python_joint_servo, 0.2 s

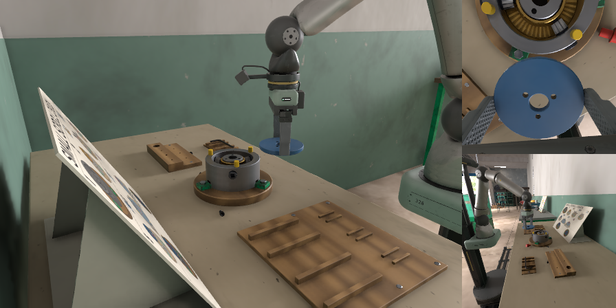R joints 37 16 16 108 -5 57 12, 461 -182 119, -1 0 -100, -51 -86 0, 99. Torso joints 451. Camera 905 367 348, -47 -82 -35, -86 50 -2
arm.servo_j([0.640, 0.278, 0.275, 1.880, -0.092, 1.000, 0.208])
arm.gripper.move(0.099)
torso.move(0.451)

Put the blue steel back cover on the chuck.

arm.servo_j([0.614, 0.367, 0.236, 1.664, -0.096, 1.127, 0.330])
arm.gripper.move(0.089)
